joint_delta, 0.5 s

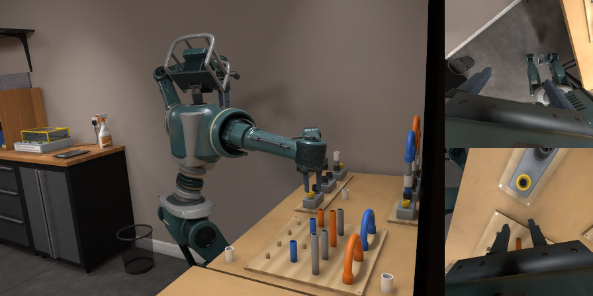R joints 59 77 -65 129 -99 90 -23, 336 -309 108, 0 0 -100, 96 -28 0, 39. L joints 0 132 34 114 142 -96 25, 302 269 412, 0 -1 -100, -27 -96 1, 110. Torso joints 394. Base. Camera -625 -1344 585, 48 86 -21, 86 -50 -8

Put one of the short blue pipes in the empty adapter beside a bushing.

R460814464571573340295500 L500500500500500500500500 B500500500
